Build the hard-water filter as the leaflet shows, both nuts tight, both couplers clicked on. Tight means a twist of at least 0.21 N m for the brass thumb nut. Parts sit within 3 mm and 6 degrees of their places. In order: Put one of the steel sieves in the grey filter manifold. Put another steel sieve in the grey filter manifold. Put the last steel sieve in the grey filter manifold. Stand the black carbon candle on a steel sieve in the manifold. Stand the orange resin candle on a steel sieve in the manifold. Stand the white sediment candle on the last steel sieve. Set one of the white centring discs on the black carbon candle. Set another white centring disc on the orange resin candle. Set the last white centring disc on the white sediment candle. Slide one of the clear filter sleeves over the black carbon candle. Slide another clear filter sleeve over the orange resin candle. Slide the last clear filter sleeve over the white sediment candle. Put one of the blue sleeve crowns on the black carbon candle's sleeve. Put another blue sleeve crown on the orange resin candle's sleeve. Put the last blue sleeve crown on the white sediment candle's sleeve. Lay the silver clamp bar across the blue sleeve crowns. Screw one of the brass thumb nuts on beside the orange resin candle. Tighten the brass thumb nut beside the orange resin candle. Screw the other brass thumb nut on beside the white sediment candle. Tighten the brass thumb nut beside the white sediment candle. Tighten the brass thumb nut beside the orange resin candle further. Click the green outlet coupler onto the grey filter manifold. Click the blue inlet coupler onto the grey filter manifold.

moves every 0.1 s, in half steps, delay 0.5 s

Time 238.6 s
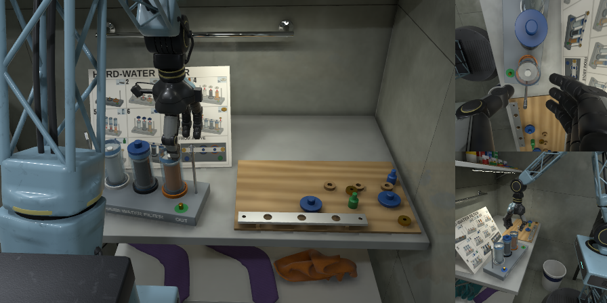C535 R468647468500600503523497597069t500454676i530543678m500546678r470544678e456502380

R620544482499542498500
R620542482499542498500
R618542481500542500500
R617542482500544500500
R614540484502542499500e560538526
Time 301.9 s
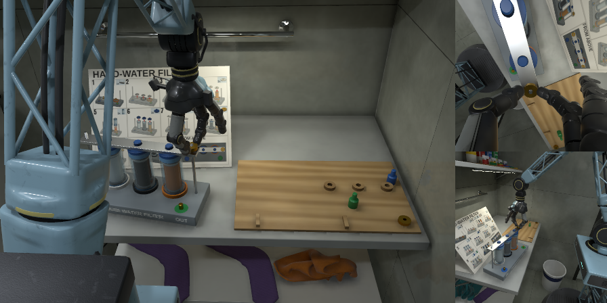C535 R473644465500600500558500581023t500475675i530600675m500521678r470595676e460501377

R499498498500592500500
R498500501500590500500
R497498500500590500500e490500500
R499498498500590500500
R500498500500590500500
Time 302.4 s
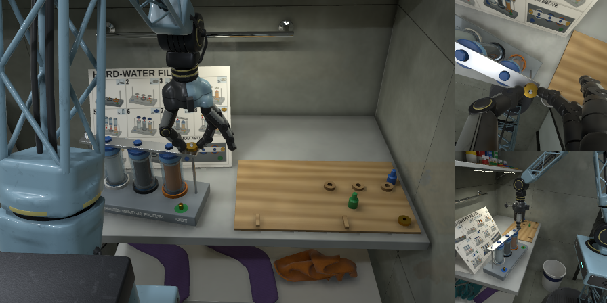C535 R473644464500600500599500513023t500475675i530600675m500521678r470595676e455501377

R497498500500590500500
R497498500500590500500
R500498500500590500500
R500500500499578498500
R500498500499556498500
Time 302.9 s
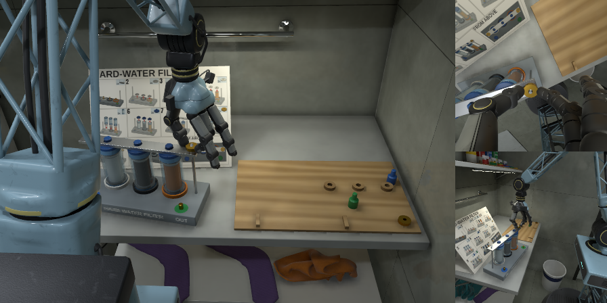C535 R473644464499600500577500436023t500475675i530600675m500521678r470595676e452501378

R500498500500536500500
R500498500500524500500
R500498500500514500500
hold
hold
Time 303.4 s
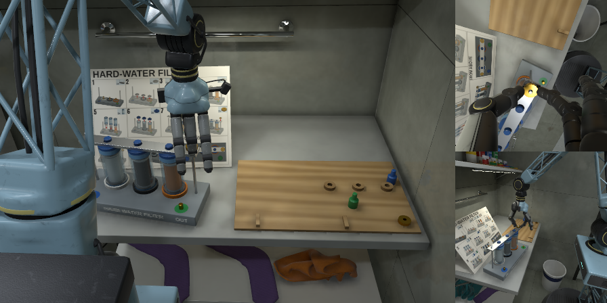C535 R472644464500600500511500401023t500475675i530600675m500521678r470595676e447501379

hold
hold
hold
hold
hold
R500496500500498500500t500506498m500490497
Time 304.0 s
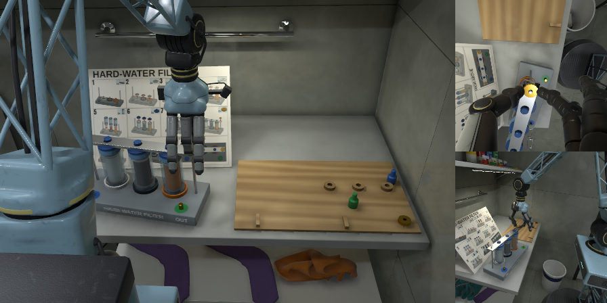C535 R472644464500600500496500400023t500475675i530600675m500521678r470595676e446501379

R500498500500496500500t500501500m500499500
R500498500500492500500t500499500m500501500
R500498500500486500500t500499500
R500498500500472500500m500500499
R500500500500456500500t500499500m500500499
R500500500500436500500t500498500m500501500
R500500500500420500500m500501500
R502500499500412500500
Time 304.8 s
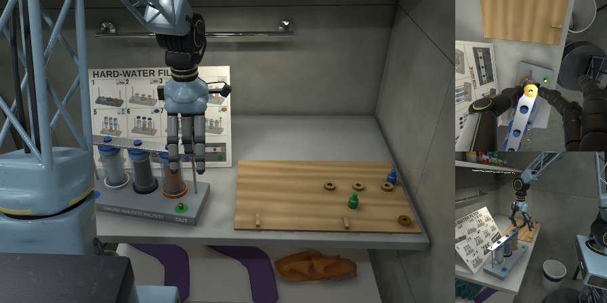C535 R472644464500600500500500400026t500474676i530600675m500523679r470595676e446501379

R502500499500410500500t500501500
R500500500500410500500t500501500i500507496m500502500r500509496
R501500502500410500500i500514491r500517491e522500495
R501500502500412500500t500499500i500518488r500517490
R501498502500412500500t500499500i500516489r500516489
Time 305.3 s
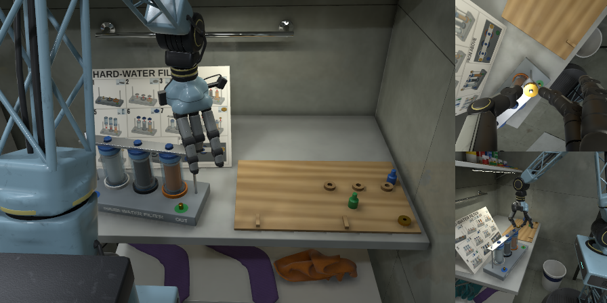C535 R472644464500600500551500414030t500472676i530600675m500525678r470595676e448501379

R498498501500410500500i500510492r500514490
R500500500500410500500i500505495
R502500499501412502500i500504496r500506495
R500500500501412502500i500505496
R498500501500412500500i500503497r500502498
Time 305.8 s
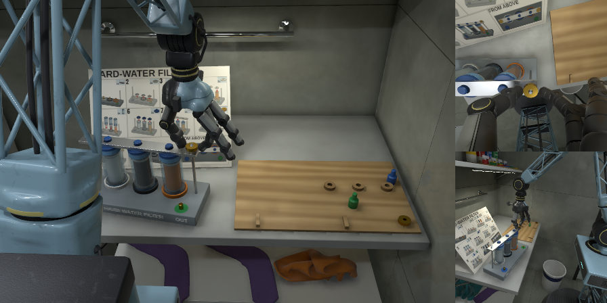C535 R473644465500600500598500478031t500472676i530615665m500526678r470611668e453501378

R498500501500410500500i500505496r500505496
R500500500500410500500
R502500499500412500500r500503497
R500500500500412500500
R500500500500412500500e523502497
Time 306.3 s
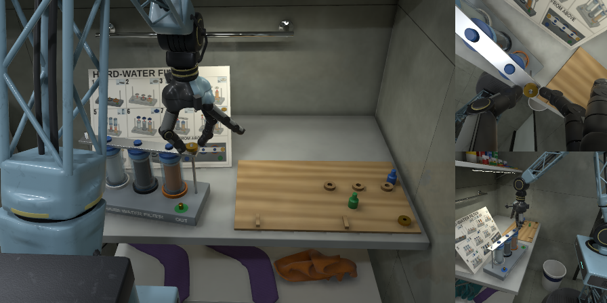C535 R473644465500600501583500556032t500471676i530621660m500526678r470621660e457501376

R499500498500410500500
R500500500500410500500
R497500500500410500500
R500500500500408500500
R500500500500406500500
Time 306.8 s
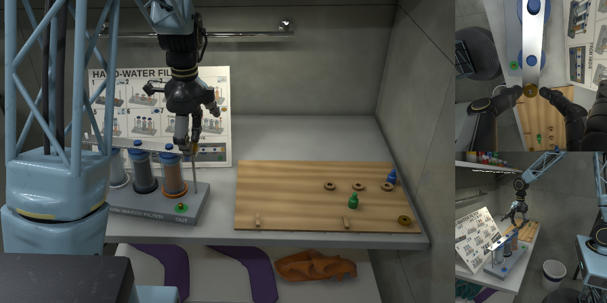C535 R472644465500600501516500599032t500471676i530624657m500526678r470625657e461501376

R500500500500406500500
R499500498500408500500
R499498498500408500500e527504496
R500500500500406500500
R502500499500406500500
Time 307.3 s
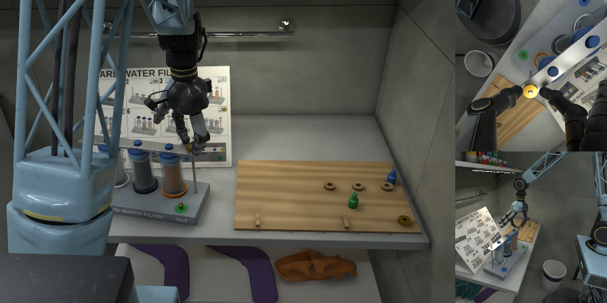C535 R472644465500600500438499578032t500471676i530624657m500526678r470625656e466502375

R502500499500408500500
R500500500500408500500
R500500500500406500500
R500500500500404500500
R502500499500402500500e542512494
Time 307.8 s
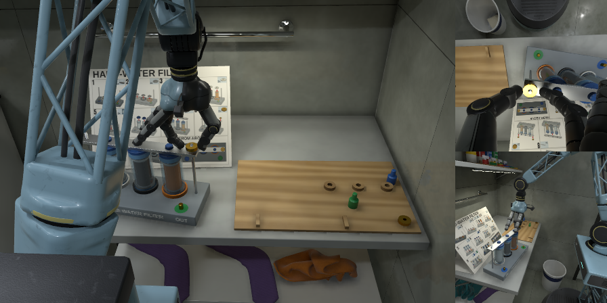C535 R472644465499600500400499505032t500471676i530624657m500526678r470625656e473503374

R502500499500402500500
R502500499500414500500
R500500500500430500500
R497500500500450500500
R500502500500464500500
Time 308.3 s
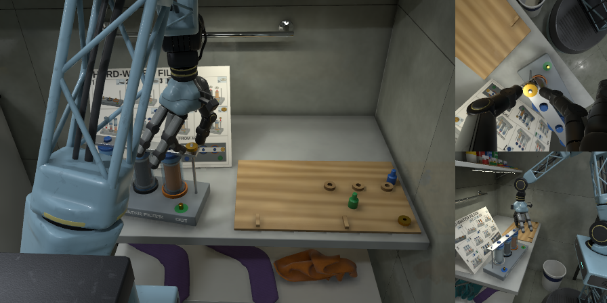C535 R472644464500600500431500427032t500471676i530624657m500526678r470625656e480504373

R500500500500480500500
R500500500500492500500
hold
hold
hold
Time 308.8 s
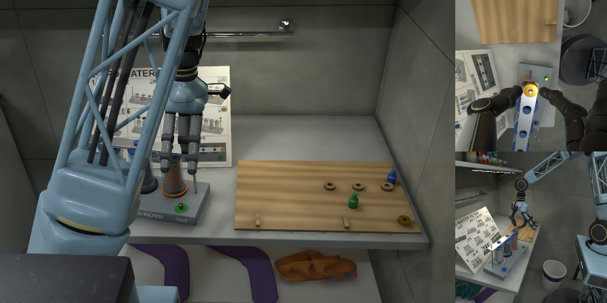C535 R472644464500600500490500401032t500471676i530624657m500526678r470625656e489507372

hold
hold
R500502500
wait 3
R500498500500502500500t500502500m500497500
R500500500500504500500t500505500m500495500
